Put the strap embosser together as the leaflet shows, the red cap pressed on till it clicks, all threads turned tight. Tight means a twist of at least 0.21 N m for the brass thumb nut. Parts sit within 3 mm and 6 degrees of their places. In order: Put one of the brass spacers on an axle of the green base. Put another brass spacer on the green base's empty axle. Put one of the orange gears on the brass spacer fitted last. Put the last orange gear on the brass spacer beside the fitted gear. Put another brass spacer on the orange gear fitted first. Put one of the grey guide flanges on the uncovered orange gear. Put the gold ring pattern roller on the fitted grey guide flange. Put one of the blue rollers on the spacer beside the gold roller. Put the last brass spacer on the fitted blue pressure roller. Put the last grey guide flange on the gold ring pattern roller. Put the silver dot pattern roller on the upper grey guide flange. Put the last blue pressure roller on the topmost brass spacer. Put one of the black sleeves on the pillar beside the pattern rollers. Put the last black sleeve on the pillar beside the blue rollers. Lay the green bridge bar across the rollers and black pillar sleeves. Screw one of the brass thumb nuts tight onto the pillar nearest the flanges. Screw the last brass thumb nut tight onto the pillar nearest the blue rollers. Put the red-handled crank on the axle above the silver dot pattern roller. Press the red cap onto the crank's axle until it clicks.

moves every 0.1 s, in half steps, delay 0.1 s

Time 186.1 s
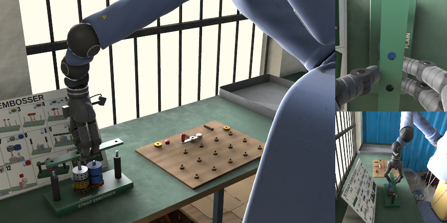C523 R436650524500600500558500418026t500475676i515523678m485523678e536522554

hold
hold
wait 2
R502498498
hold
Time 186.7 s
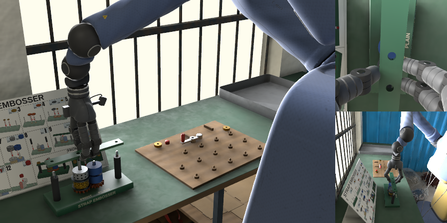C523 R437650524500600500558500418026t500475676i515523678m485523678e536522554

hold
Rm500484495
hold
R500502498
R500516498502500500500
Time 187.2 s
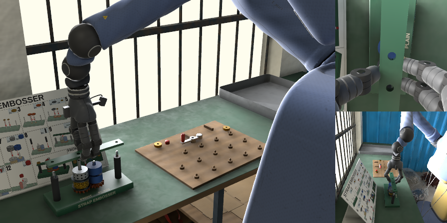C523 R437650524500600500558500418026t500475676i515523678m485523678e536522555

R502524498
R502522498
R502518498
R501516496
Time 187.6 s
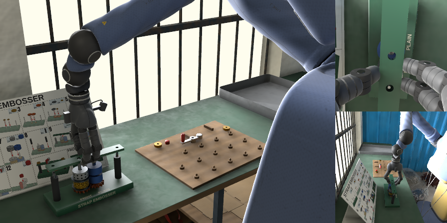C523 R437655524500600501558501418026t500475676i515523678m485523678e534525555

R501510496
hold
R501498496
hold
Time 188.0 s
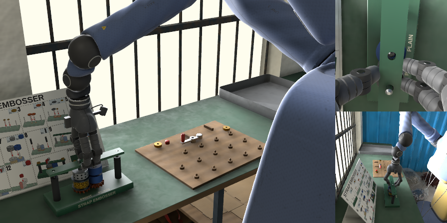C523 R437658524500600501558501418026t500474676i515523678m485523678e533526556

hold
R501502496
R501508496
hold
hold
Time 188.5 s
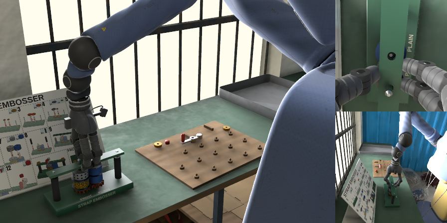C523 R436659524500600501558501418026t500474676i515523678m485523678e533527556

hold
R502500498t500516495i500487496m500488497
R502496498t500505499i500496499m500496499
R502480498t500499500i500501500m500501500e500488490
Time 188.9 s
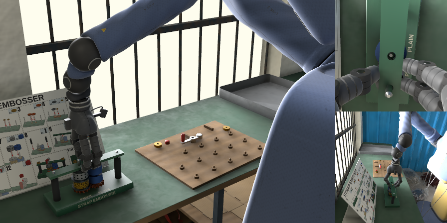C523 R437659524500600501558501418027t500473677i515523678m485523678e533528556

R502460502t500498500i500502500m500502500
R510440521502496500500t500497500i500503500m500503500
R520444547500492500500t500496500i500506500m500506500
R534476581500486500500i500505500
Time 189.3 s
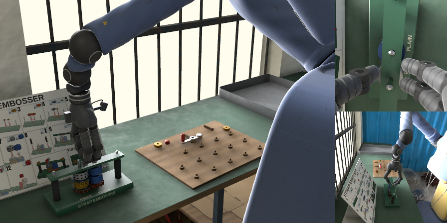C523 R438651527500600502559501420032t500471677i515525678m485525678e538521556

R545516608500482500500
R551536617500482498500t500499500m500502500e546510555
R554538614500482498500e548508553
R562534609500480500500e552508554
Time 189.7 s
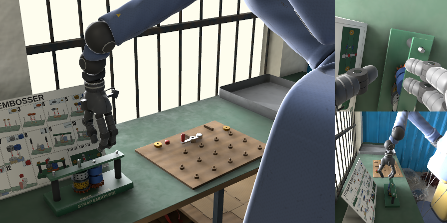C523 R449655553500600501570500429038t500469676i515529678m485530678e549521567

R567534604500480500500e558526567
R574536601500480500500e566542578
R580538598500482500500e574558587
R583536593500482500500e582558585
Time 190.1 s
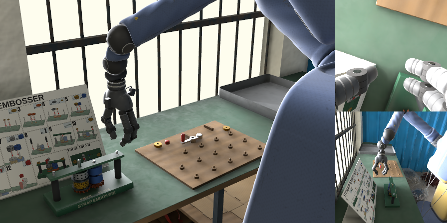C523 R462662572500600500579500439038t500469676i515529678m485530678e564528584

R588536586500480500500e582558577
R589534580502480500500e583552567
R584530575502484500500e580554561
R565522556502488498500e560540542
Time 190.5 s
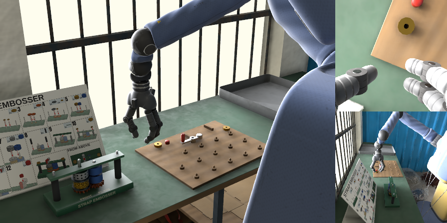C523 R481670591499600500587501450038t500469676i515529678m485530678e583539599

R545518539502492498500e536522522
R522508519
R507498505500498500500
hold
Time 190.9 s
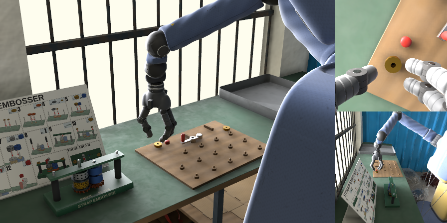C523 R489674599500600500589500455038t500469676i515529678m485530678e589541601

hold
hold
hold
R497496496
hold
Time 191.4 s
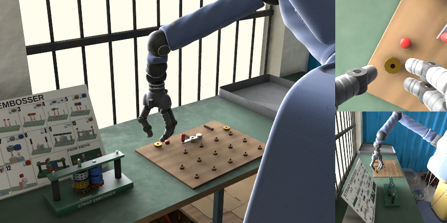C523 R489674599500600500589500455038t500469676i515529678m485530678e589541601

hold
hold
R502520498t500502500i500498500m500499500
R504540497t500505499i500496499m500496499e493546517
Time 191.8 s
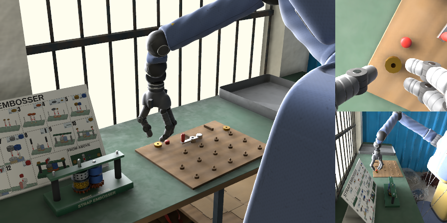C523 R489676599500600500589500455037t500470676i515529678m485530678e589542602

R502544498t500502500i500498500m500499500e498560525
R502532498t500505499i500496499m500496499e499548518
R501516496t500499500i500501500m500500501e497526509
hold
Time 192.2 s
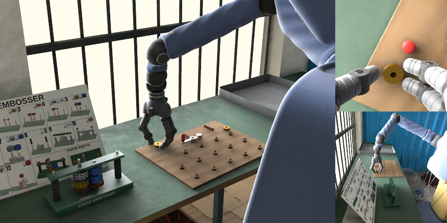C523 R489682599500600500589500455030t500473676i515526677m485527678e589550605

Rt500497501i500502501
hold
Rt500502501i500497500m500497500
Rt500504500i500496500m500495500
R500500498i500495500
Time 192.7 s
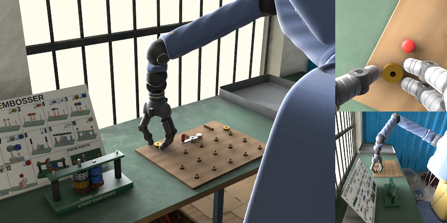C523 R489682599500600500589500455031t500472676i515526678m485525678e589550605

R502500498t500505500i500496500m500495500
Rt500505500i500496500m500495500
Ri500495500m500495500
Rt500505500m500495500
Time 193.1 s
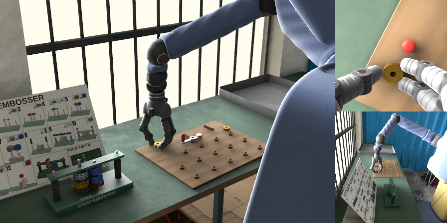C523 R489682599499600500589501455021t500477677i515521678m485519678e589550605

Rt500501500i500501500m500499500
Rt500503499i500499499m500498499
Rt500506497i500496498m500496498
R502498498t500508497i500494498m500494498
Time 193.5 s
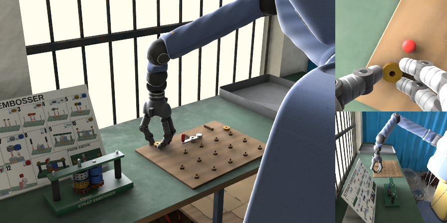C523 R489682599499600500589501455019t500477676i515520678m485518678e589550605

R502490498
R499476496
R494458491502496500500
R489446482502490500500
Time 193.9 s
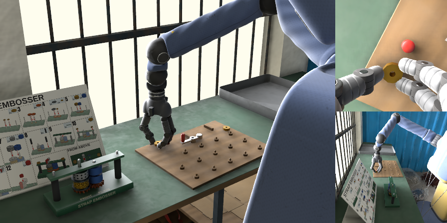C523 R489678598499600500590501456018t500478676i515520678m485518678e589548604

R466446455500474498500
R443452427500456498500e441464466
R427458409500444500500e423462455
R424458404500440500500e422464451
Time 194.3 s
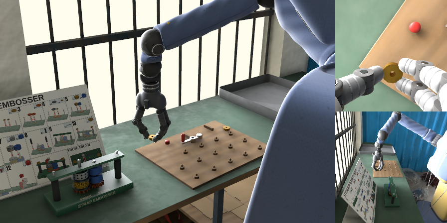C523 R479668585500600500599500483018t500478676i515520678m485518678e579539597

R426460401500440500500e422470449
R426460403500440500500e421470445
R426462403498440500500e423470440
R426464403498440500500e424472436
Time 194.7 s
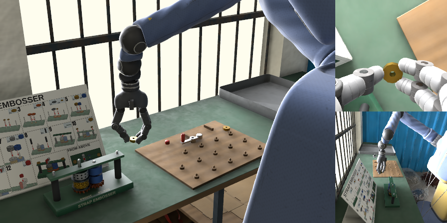C523 R465661568500600501598500522018t500478676i515520678m485518678e562532585

R424462404498440500500e425472432
R426462403500440500500e429474429
R424462402500440502500e430474423
R426462403498440502500e433474418
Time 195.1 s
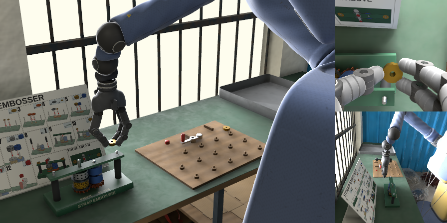C523 R447653545500600501575499566018t500478676i515520678m485518678e547525569

R424460404498440500500
R426462403500440500500
R426464401500440502500
R426464403498442502500
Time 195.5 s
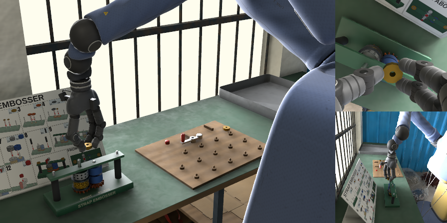C523 R431645525501600501539499592018t500478676i515520678m485518678e533519548

R432478410498446500500
R440496423498452500500
R463520452500470502500
R484532478500486502500
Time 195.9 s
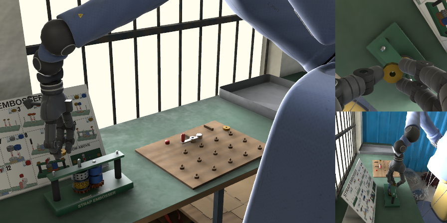C523 R419644510501600500508500600018t500478676i515520678m485518678e523519532

R499524496
R502506500
hold
hold
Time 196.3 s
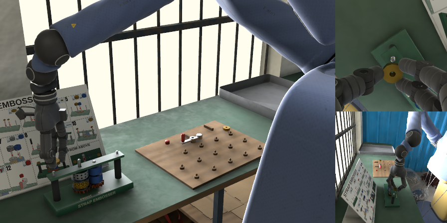C523 R418648509501600500505500600018t500478676i515520678m485518678e521521532

hold
hold
R502498500
R504498501
hold
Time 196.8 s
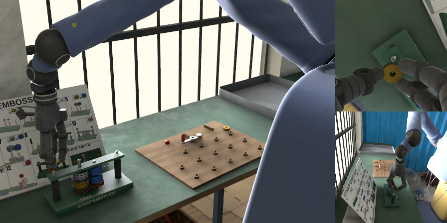C523 R418648509500600500505500600018t500478676i515520678m485518678e522521532

hold
hold
R498502498500488502500
R496506499500476502500
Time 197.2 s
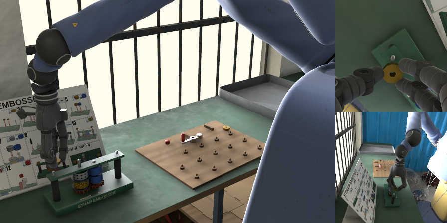C523 R418648509500600500504500600018t500478676i515520678m485518678e522521532

R496508499500470500500
R496508501500470500500
R498508500500470500500
R498506498500470500500
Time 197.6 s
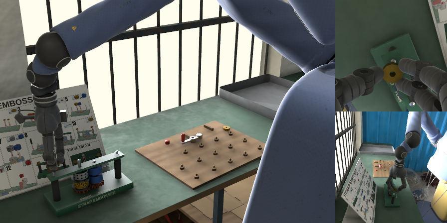C523 R417651509500600500479500598018t500478676i515520678m485518678e521520530

R496508499500470500500
R496508499500472502500
R498510500500478502500m500494497
R500512500500486500500
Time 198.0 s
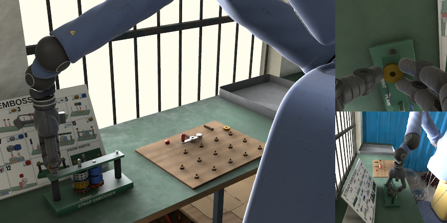C523 R416653509500600500460500592018t500478676i515520678m485518678e520520527

R500516500
R500516498500498500500
R502508498
hold
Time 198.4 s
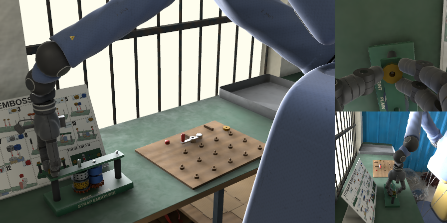C523 R416656509500600500458500591017t500478676i515519677m485517677e519521527

hold
R500500498500528500500
R499500496500558500500e492538538
R499500496500582500500e489556555
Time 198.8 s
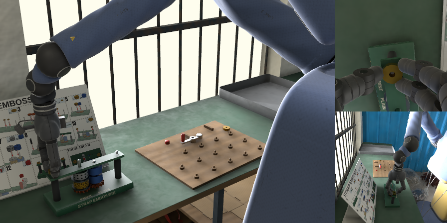C523 R416656509500600500470500595017t500478676i515519677m485517677e518524530

R497502496500594500500
R497502496500606500500
R498500498502612500500
R498500498502604500500
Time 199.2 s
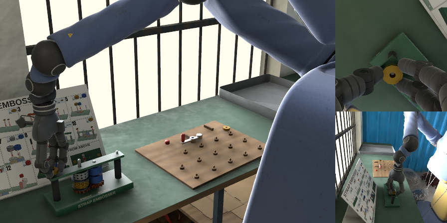C523 R415656509500600500539500592017t500478676i515519677m485518677e517534540

R498500498500594500500
R498500498500590500500e493534517
R500500500500598500500
R500500500502604500500
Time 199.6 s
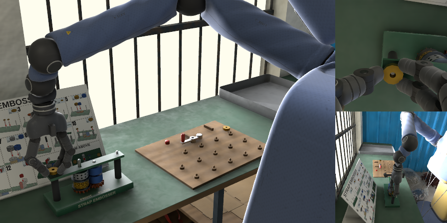C523 R415656509499600500589500545017t500479676i515519677m485518677e516541545

R500500500500606498500e489542516
R500500500500608498500
R502500500500608500500
R502500500502604500500
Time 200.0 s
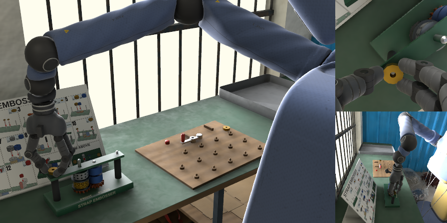C523 R415656510500600500595500470017t500479676i515519677m485518677e515549550

R502500500502604500500
R502500500502604500500
R502500500500604500500e492538510
R504500499500602500500
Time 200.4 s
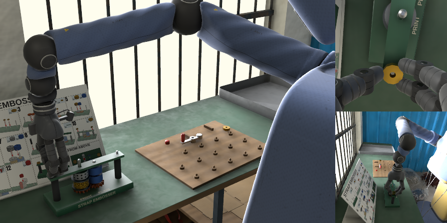C523 R415656510500600500549500413017t500479676i515519677m485518677e514557553

R504500497500602500500e493528505
R504500497500600498500e494518501
R504500497500600498500e496508499
R504500497500600500500e496506499
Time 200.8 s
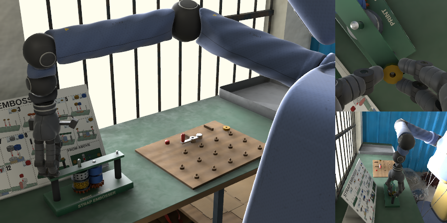C523 R416656510500600500469500405017t500479676i515519677m485518677e514560554

R503500495502598500500e498506498
R503500495502598500500e498506498
R501500496500598500500e495504497
R501500496500598500500e498504498
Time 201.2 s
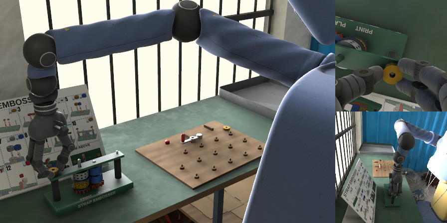C523 R416656510500600500419500441017t500478676i515519677m485518677e514560554

R503500495500600500500m500495499e496508499
R501500496500598500500e498504498
R501500496500598500500e498504498
R501500496500594500500e495504497
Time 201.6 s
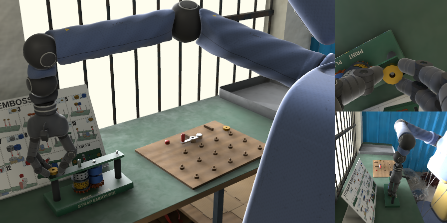C523 R416656510500600500400500509017t500478676i515518677m485517677e514560554

R501500496500564500500
hold
hold
hold
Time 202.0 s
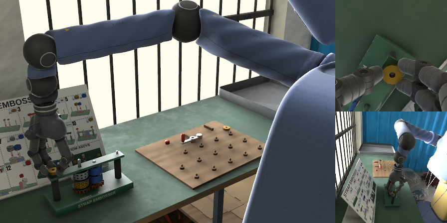C523 R416656509500600500410499544017t500478676i515518677m485518677e514560554

R501500496500498500500t500504499i500498500m500497500e499492494
R502500498500492500500t500501500i500499500m500499500e500478490
R502498498500474500500t500499500i500501500m500501500e503460483
R502498498500452500500t500497500i500503500m500503500e506444477
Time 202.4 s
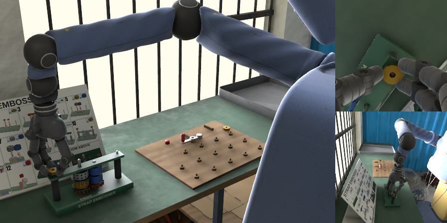C523 R416656509500600501407500537019t500477676i515519678m485518678e515555552

R502498500500426500500t500496500i500504500m500504500e506446475
R502496500498406500500
R500496500498396500500m500502500e503464481
R500496502500396500500i500501500m500502500
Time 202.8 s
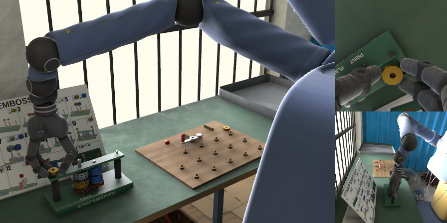C523 R416657509500600500401500484026t500474676i515523678m485522678e516545548

R500496500500402500500i500502500m500503500
R500498500498410500500t500499500i500502500
R500498500498410500500i500502500m500502500
R500496502500402502500
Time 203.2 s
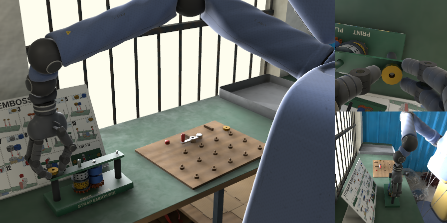C523 R416656510500600500442500419030t500473676i515525678m485525678e517538543

R500496500500394502500
R500496498500390500500
R499498496500390500500e501464459
R500498498498390500500
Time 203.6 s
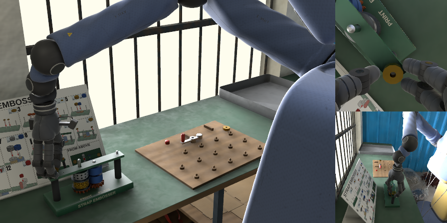C523 R416656510500600500508500400030t500473676i515526678m485526678e517530536

R500496500498394500500
R500496498500402502500e501468459
R499498496500410502500
R501496496500416500500e499490484
